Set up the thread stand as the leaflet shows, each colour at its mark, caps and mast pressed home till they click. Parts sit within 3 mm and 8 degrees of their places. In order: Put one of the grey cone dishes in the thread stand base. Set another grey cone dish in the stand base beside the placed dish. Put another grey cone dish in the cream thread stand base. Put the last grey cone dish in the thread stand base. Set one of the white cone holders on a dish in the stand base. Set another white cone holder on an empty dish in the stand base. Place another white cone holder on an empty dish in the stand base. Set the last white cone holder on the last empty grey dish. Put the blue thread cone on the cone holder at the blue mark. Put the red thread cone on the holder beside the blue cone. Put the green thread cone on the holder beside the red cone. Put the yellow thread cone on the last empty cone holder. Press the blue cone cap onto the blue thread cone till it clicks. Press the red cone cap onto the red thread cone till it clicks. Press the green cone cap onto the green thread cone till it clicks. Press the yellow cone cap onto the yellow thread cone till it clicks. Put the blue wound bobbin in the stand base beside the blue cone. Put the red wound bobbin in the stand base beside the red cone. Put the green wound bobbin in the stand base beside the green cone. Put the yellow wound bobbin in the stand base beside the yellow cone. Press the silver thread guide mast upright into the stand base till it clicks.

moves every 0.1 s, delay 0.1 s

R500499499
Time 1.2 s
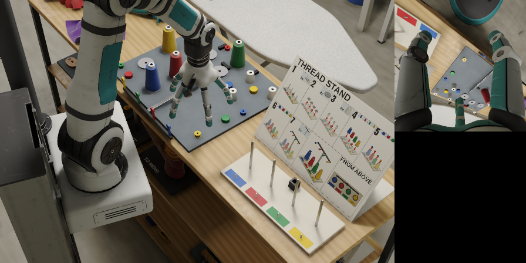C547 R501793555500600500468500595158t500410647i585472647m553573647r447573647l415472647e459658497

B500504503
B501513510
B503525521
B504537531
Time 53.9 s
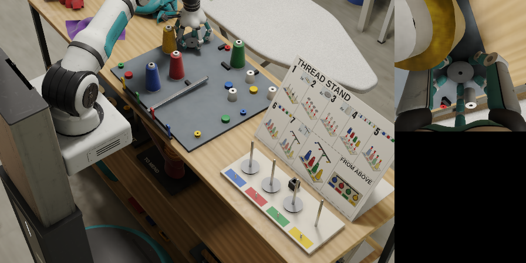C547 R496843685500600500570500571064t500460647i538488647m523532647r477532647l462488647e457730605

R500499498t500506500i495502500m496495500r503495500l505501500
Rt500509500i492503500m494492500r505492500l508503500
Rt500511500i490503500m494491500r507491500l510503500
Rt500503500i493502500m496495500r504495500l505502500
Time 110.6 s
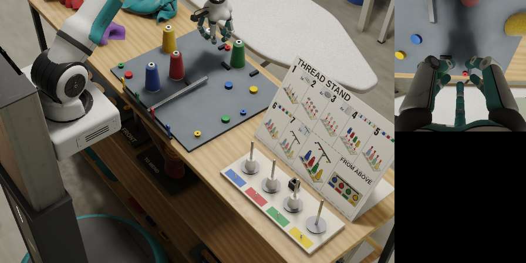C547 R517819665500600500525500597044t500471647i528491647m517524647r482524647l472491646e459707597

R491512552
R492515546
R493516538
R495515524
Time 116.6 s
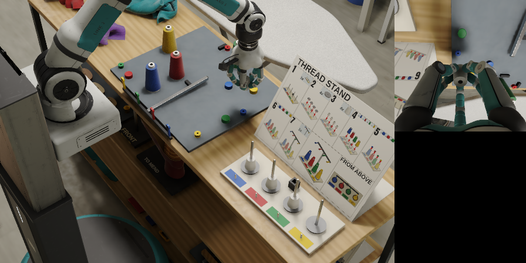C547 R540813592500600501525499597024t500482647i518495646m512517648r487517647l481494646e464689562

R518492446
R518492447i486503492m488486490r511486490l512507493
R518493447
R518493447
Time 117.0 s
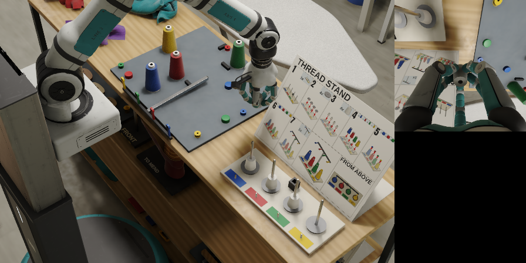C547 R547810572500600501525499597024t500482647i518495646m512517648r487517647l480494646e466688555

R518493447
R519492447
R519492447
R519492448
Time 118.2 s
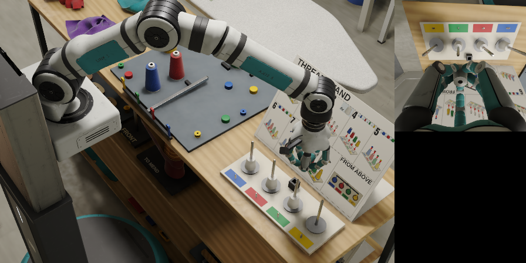C547 R574803505500600501525499597024t500482647i518495646m512517648r487517647l480494646e480703527

R519503455
R516506463
R510508476
R504508488
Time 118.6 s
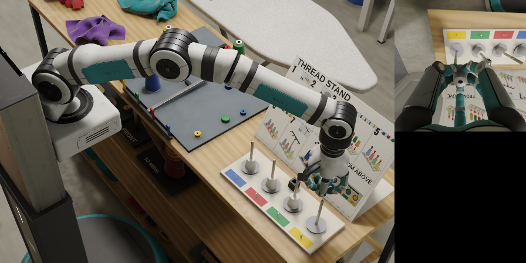C547 R583806486499600501525499597024t500482647i518495646m512517648r487517647l480494646e488721516

R500504496
hold
hold
hold
hold
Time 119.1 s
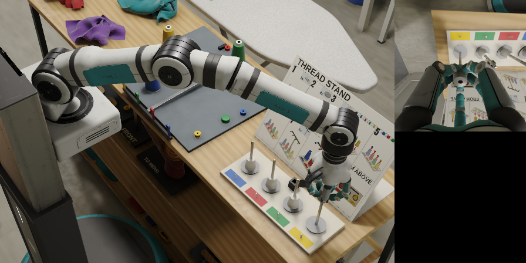C547 R583807485500600500525500597024t500482647i518495646m512517648r487517647l480494646e489722516

hold
R498498501
R498498502
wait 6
R498503499
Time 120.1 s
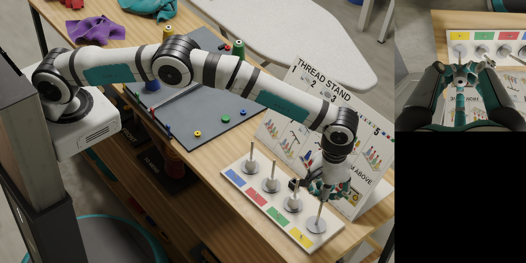C547 R583807485500600500525500597024t500482647i518495646m512517648r487517647l480494646e489722516

R498507498
R499510499
R499512500
R499519501i486502492m488486490l512508492
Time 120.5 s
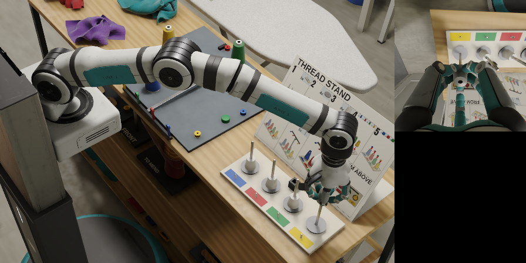C547 R583811485500600500525500597024t500482647i518495646m512517648r487517647l480494646e489723516

R498525500
R498528500
R499528500
R499527500
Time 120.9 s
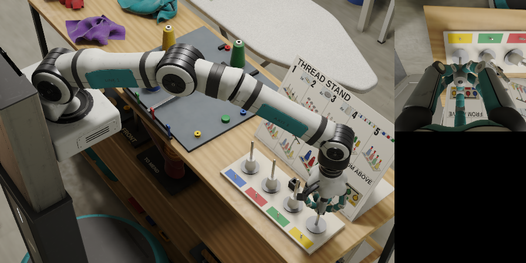C547 R583822485500600500525500597024t500482647i518495646m512517648r488517647l480494646e491728515

R499527500
R498527500
R498526500
R499518501
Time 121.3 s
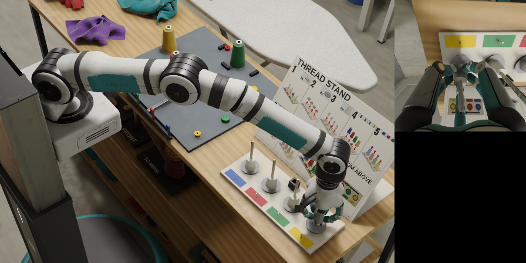C547 R583836485500600500525500597024t500482647i518495646m512517648r488517647l480494646e493736514

R499509501
R499503500
hold
hold
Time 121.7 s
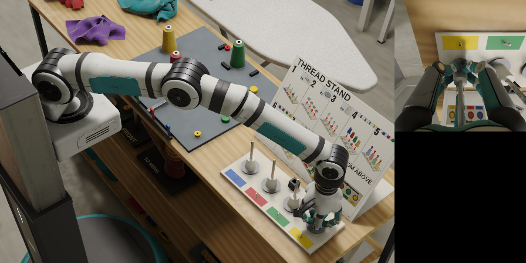C547 R583839485500600500525500597024t500482647i518495646m512517648r488517647l480494646e493738514

hold
Rt500506497i493502497m493493496r506493496l506504497
Rt500499500i499500500m500499500r500499500l501500500
Ri501500500m500501500r500501500l499500500
hold
Rt500500499i500500499m500500499r500500499l499500499
Rt500499499i501499499m500501499r499500499
Rt500495499i504498499m503504499r497504499l495499499
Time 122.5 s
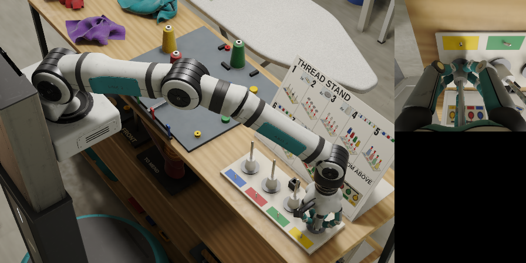C547 R583839485500600500525500597028t500480647i520494647m513519648r486519647l479494646e493738514

Rt500492500i508497500m504505499r496506500l493498501
Rt500494500i506498501m503503500r497504500
Ri503499501m501501500r499501500l497498501
Rr501499500
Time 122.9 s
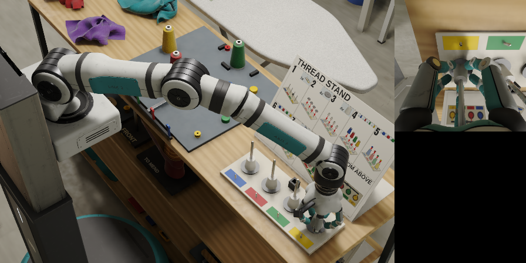C547 R583839485500600500525500597039t500473647i526492647m516523647r483522647l472491647e493738514

Rl501500500
Rl502500500
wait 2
R498490501t500497500i503499500m502502500r498503500l497499500
R498478501t500493500i506497500m504505500r496506500l494498500
R498462501t500493500i507497500m504506500r496506500l493498500
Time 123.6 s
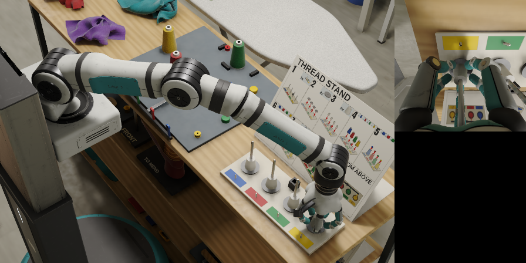C547 R583838485500600500525500597040t500472647i526492647m516523647r484522647l474491647e493737514

R497451502i505498500
R492446508
R485449516
R476460527
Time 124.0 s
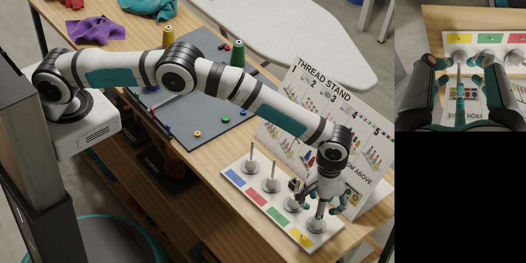C547 R582819486500600500525500597053t500465647i533489647m520528647r480528647l467489647e489724516

R469473536
R464487541
R462495543
R462499544
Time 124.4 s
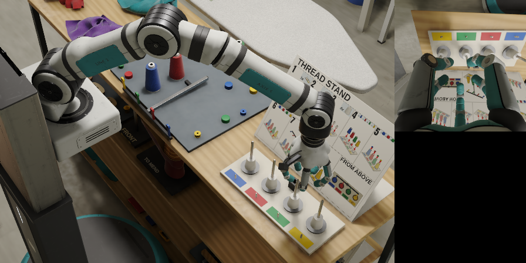C547 R568807502501600500525500597054t500465647i533489647m520529647r480528647l467489647e477699526

R462499544
R461499544
R461499544
R461500544
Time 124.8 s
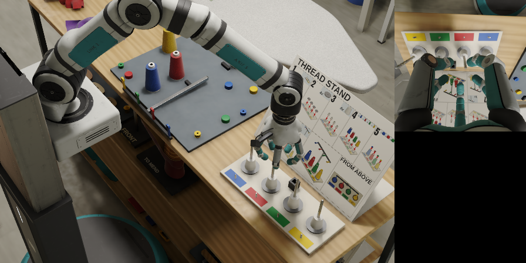C547 R554807519501600500525500597054t500465647i533489647m520529647r480528647l467489647e469690532

R462500544
R462499544
R462499544
R462500543
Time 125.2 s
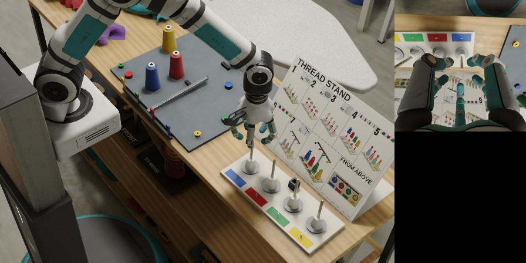C547 R538807538500600500525500597054t500465647i533489647m520529647r480528647l467489647e458681540

R462500543
R462500543
R462499543
R462499543
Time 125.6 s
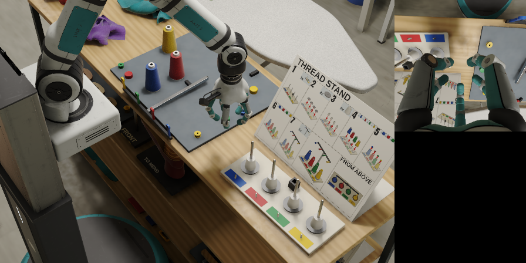C547 R522808557501600500525500597054t500465647i533489647m520529647r480528647l467489647e448676547

R462500543
R462500543
R463500543
R463500543
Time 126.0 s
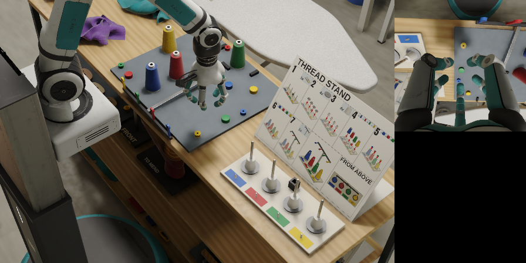C547 R506808575501600500525500597054t500465647i533489647m520529647r480528647l467489647e438672551

R463500543
R463500543
R463500543
R463500543
